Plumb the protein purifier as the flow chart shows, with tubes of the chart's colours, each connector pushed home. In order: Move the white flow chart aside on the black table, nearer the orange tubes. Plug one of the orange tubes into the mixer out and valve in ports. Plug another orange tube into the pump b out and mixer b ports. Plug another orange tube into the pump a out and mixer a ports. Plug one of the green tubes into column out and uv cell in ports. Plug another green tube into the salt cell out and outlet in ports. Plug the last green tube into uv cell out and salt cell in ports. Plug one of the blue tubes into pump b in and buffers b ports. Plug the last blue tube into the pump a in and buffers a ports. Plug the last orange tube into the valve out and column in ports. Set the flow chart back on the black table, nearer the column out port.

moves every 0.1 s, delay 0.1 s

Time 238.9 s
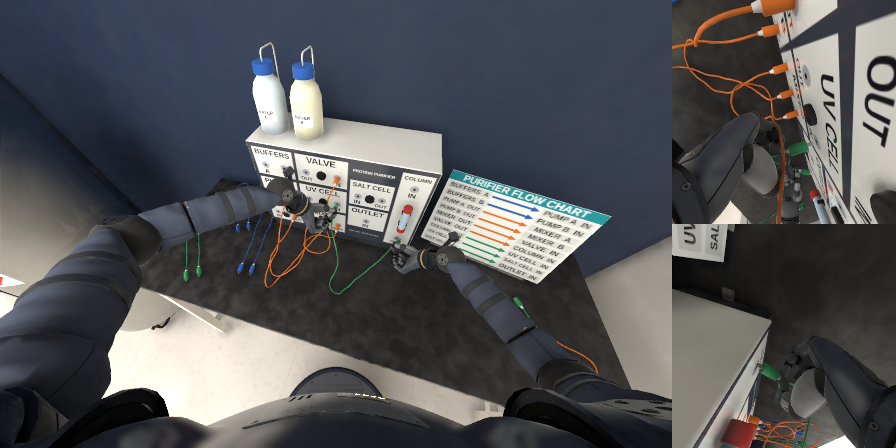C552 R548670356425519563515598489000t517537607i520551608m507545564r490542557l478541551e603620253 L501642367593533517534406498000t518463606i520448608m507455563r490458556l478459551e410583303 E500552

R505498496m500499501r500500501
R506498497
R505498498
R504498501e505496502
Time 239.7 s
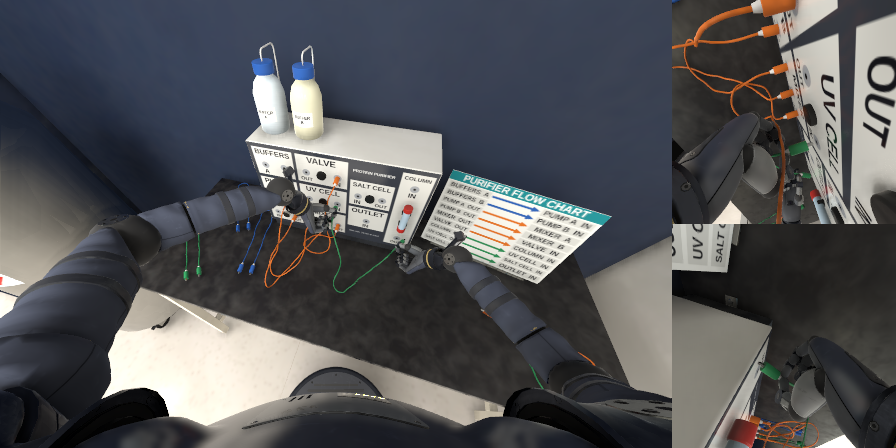C552 R552669356425519563515598489000t516537607i519551608m507544565r490542558l478541553e606618252 L501642367593533517534406498000t518463606i520448608m507455563r490458556l478459551e410583303 E500552

hold
R500500497
R496501484
R492500471
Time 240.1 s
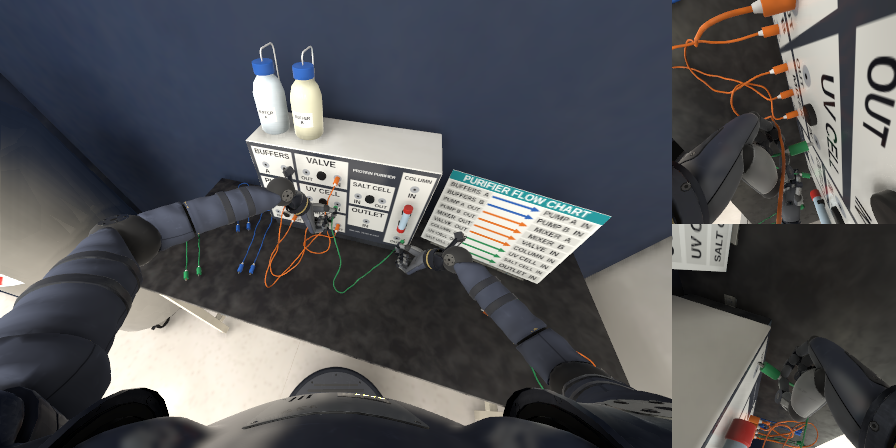C552 R551669353425519563515598489000t516537607i519551608m507544565r490542558l478541553e606618250 L501642367593533517534406498000t518463606i520448608m507455563r490458556l478459551e410583303 E500552

R491500468
R493499476
R499500498
R505500519
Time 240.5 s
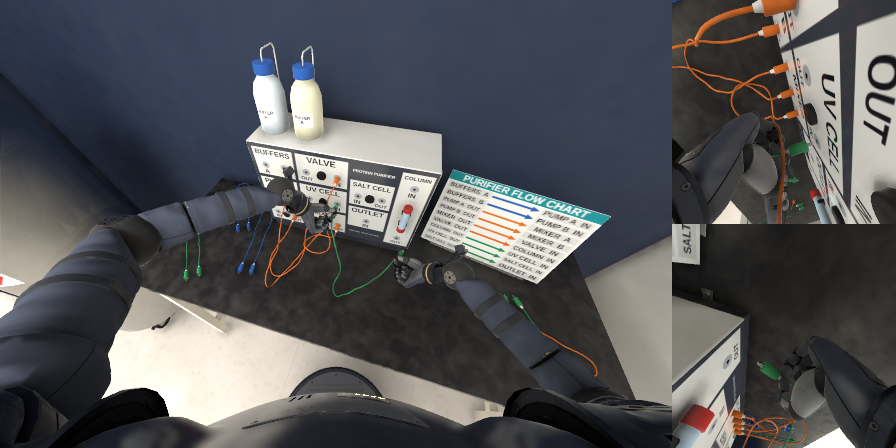C552 R549669345425519563515598489000t516537607i519551608m507544565r490542558l478541553e608618244 L501641367593533517534406497000t518463606i520448608m507455563r490458556l478459551e410583304 E500552

R507500526
R507500523
R504500513
hold
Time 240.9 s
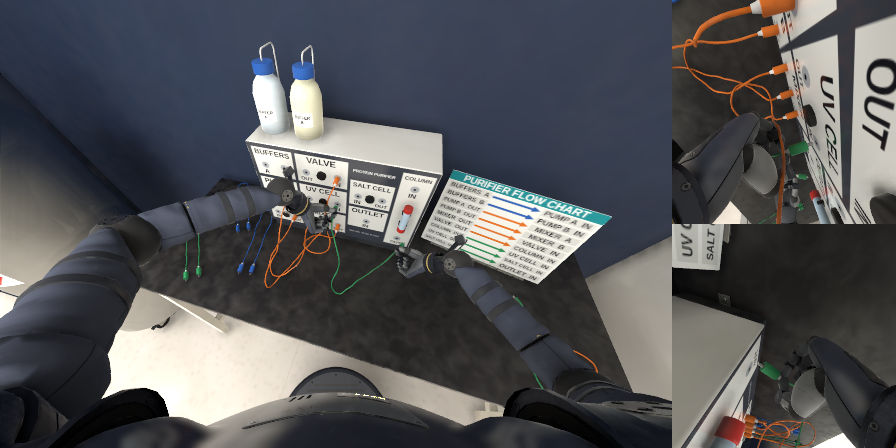C552 R551669353425519563515598489000t516537607i519551608m507544565r490542558l478541553e606618250 L501642367593533517534406498000t518463606i520448608m507455563r490458556l478459551e410583303 E500552

hold
hold
hold
R496501502
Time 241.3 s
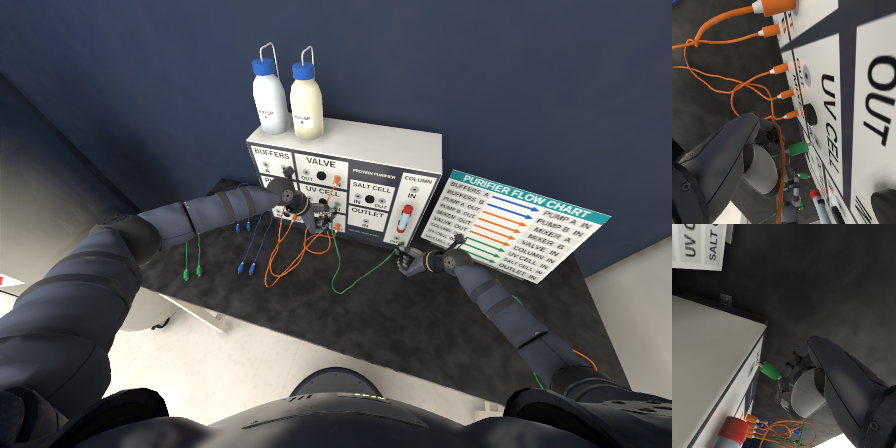C552 R551669353425519563515598489000t516537607i519551608m507544565r490542558l478541553e606618251 L501642367593533517534406498000t518463606i520448608m507455563r490458556l478459551e410583303 E500552

R491502504
R488503505
R488503504
R488503504
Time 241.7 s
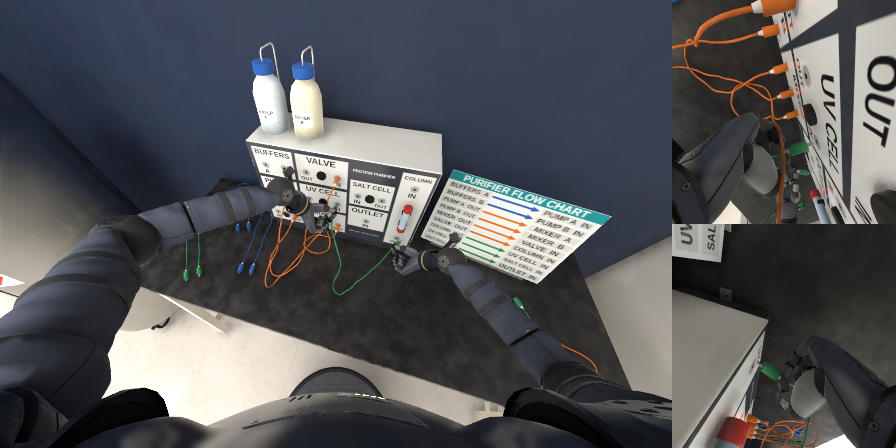C552 R547670355425519563515598489000t516537607i519551608m507544565r490542558l478541553e603620253 L501642367593533517534406498000t518463606i520448608m507455563r490458556l478459551e410583303 E500552

R490503505
R494502503
hold
hold
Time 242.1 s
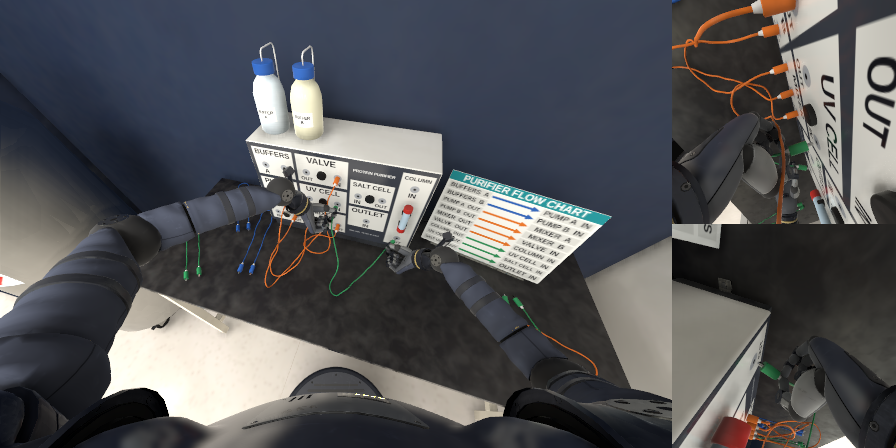C552 R544671356425519563515598489000t516537607i519551608m507544565r490542558l478541553e600621254 L501642367593533517534406498000t518463606i520448608m507455563r490458556l478459551e410583303 E500552

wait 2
R502498499
R503496498
R503496498
hold
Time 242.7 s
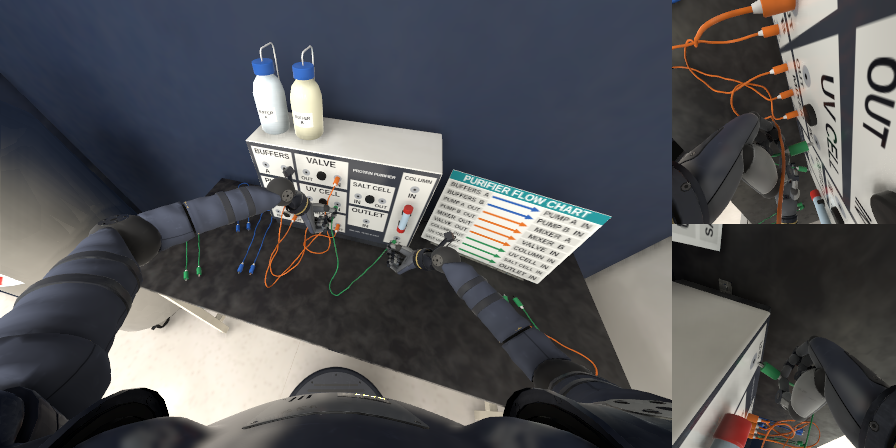C552 R545670356425519563515598489000t516537607i519551608m507544565r490542558l478541553e602621253 L501642367593533517534406498000t518463606i520448608m507455563r490458556l478459551e410583303 E500552

hold
hold
R500501501501499500500
R501502501502498500500
R502501503
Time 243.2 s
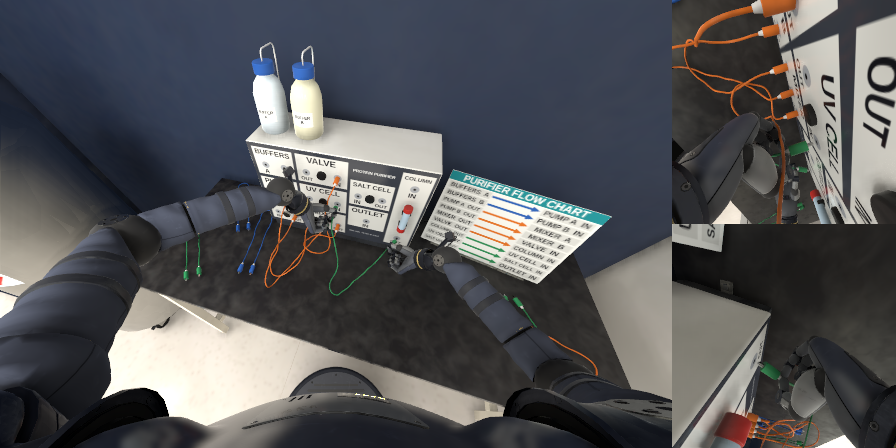C552 R545670356424518562515598490000t516537607i519551608m507544565r490542558l478541553e602621253 L501642367593533517534406498000t518463606i520448608m507455563r490458556l478459551e410583303 E500552

R502500504
R501499504
R501500502
R502499500
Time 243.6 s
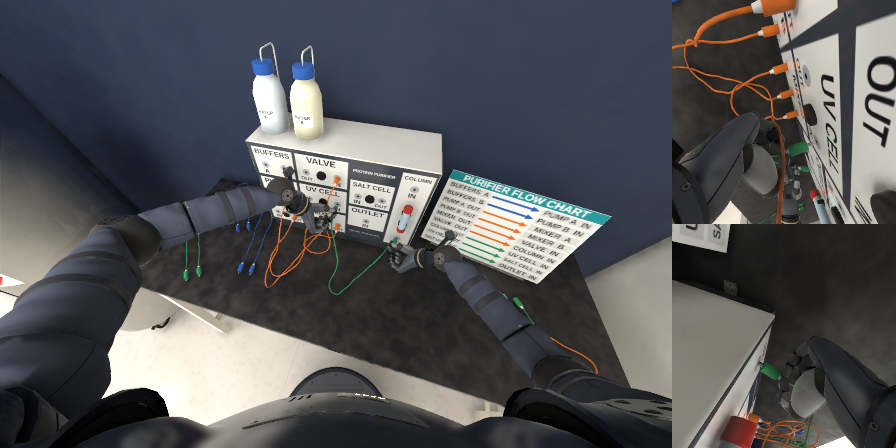C552 R546670357424518562515598491000t516537607i519551608m507544565r490542558l478541553e601620255 L501642367593533517534406498000t518463606i520448608m507455563r490458556l478459551e410583303 E500552

R504499498
R505499497
R505499497
R506498497t502506497i501495497
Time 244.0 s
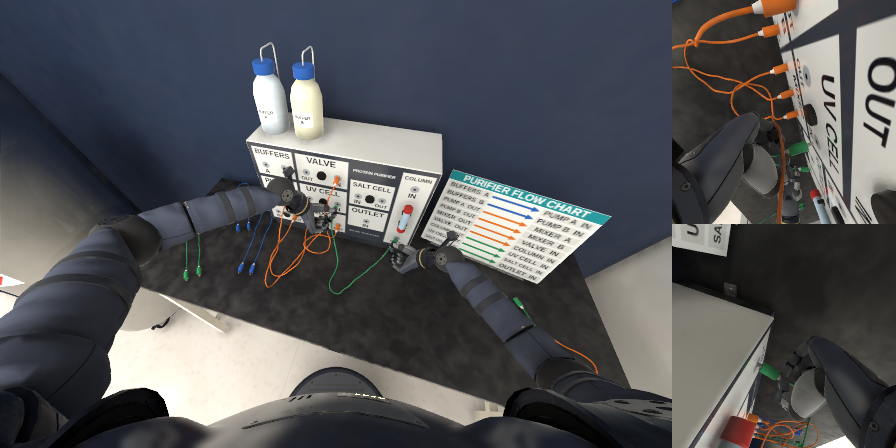C552 R547670356424518562515598491000t516537607i519551608m507544565r490542558l478541553e603620254 L501642367593533517534406498000t518463606i520448608m507455563r490458556l478459551e410583304 E500552

R506499497t502505497m500501499r500500499l501500499
R506499497t502506497e507495498
R506498498t502507496i501494496l500500499
R506498499t502508496i501493496m500500499r500501499
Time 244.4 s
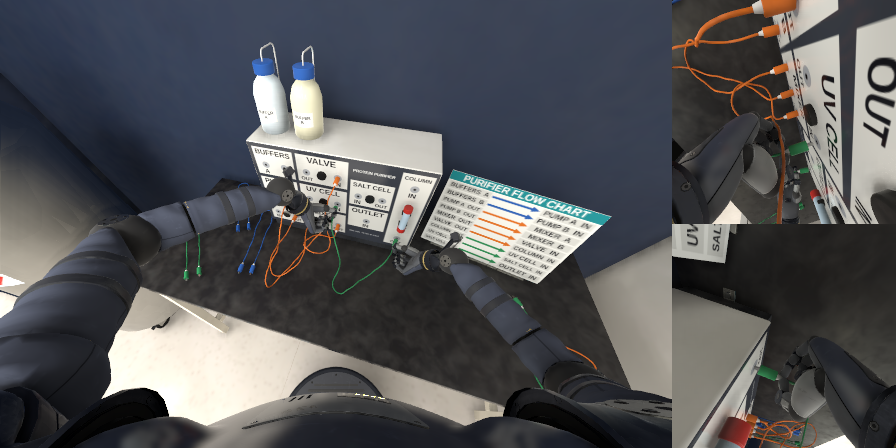C552 R549669355424518562515598491000t516536607i519551608m507545564r490542557l479541552e605619252 L501642367593533517534406498000t518463606i520448608m507455563r490458556l478459551e410583303 E500552

R506499499t502509495i502493495
R505499502i502492495l500501499
R504499505t502510494m500500499
hold
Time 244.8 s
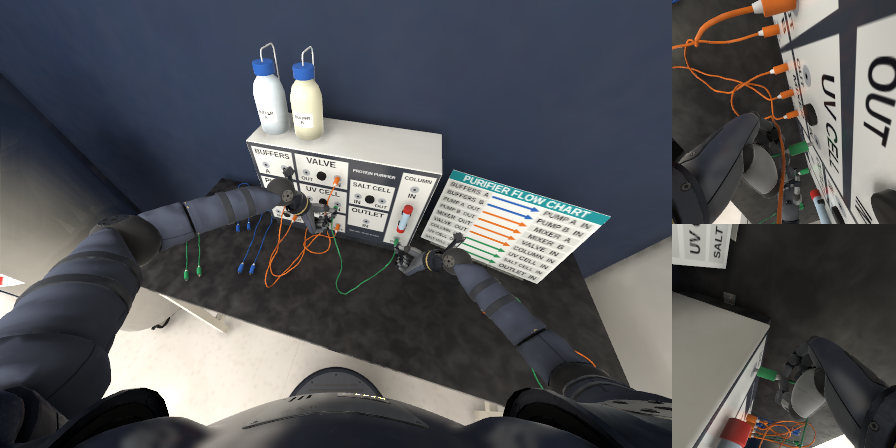C552 R551669355424518562515598490000t516537607i519551608m507545563r490543556l478542551e606618253 L501642367593533517534406497000t518463606i520448608m507455563r490458556l478459551e410583304 E500552

hold
R501498504r500500499
hold
R501498505
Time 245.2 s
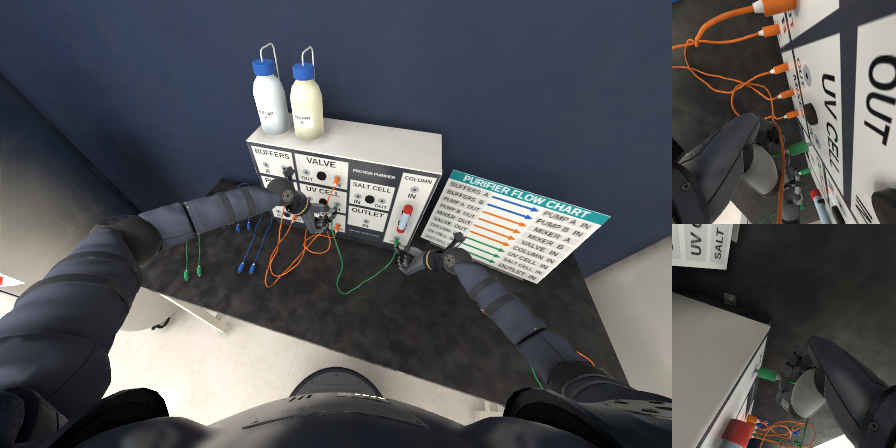C552 R551669355424518562515598490000t516537607i519551608m507545563r490543556l478542551e606618253 L501642367593533517534406497000t518463606i520448608m507455563r490458556l478459551e410583304 E500552

R504498512
R506497518
R506497520 L500501501
R506496519
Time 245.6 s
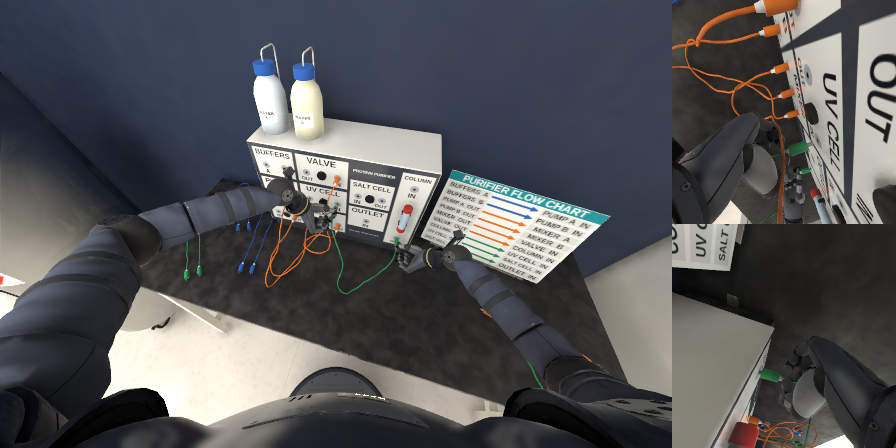C552 R552670358423518561515598490000t512538606i519552608m507545563r490543556l478542551e605618256 L501641368593533517534406497000t518463606i520448608m507455563r490458556l478459551e410583305 E500552

R506495518
hold
R504495514
R503495509
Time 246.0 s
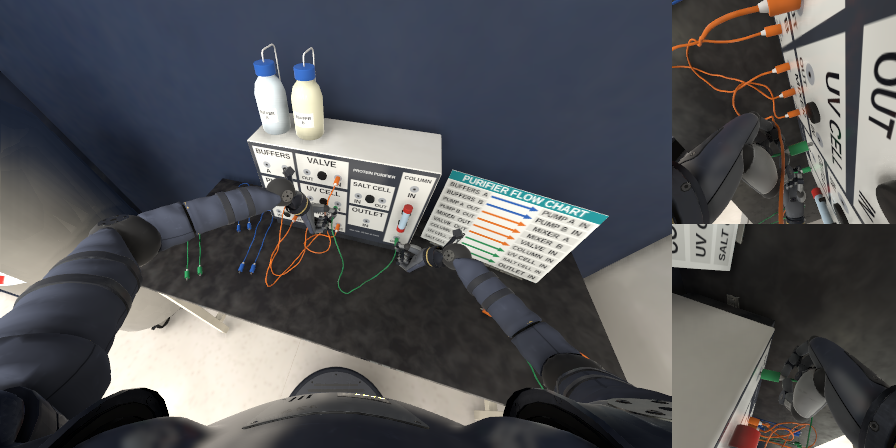C552 R552670358423518562515598490000t512538606i519552608m507545563r490543556l478542551e605618257 L501641368593533517534406497000t518463606i520448608m507455563r490458556l478459551e410583305 E500552

R501497503
R498499498
R498499497
hold
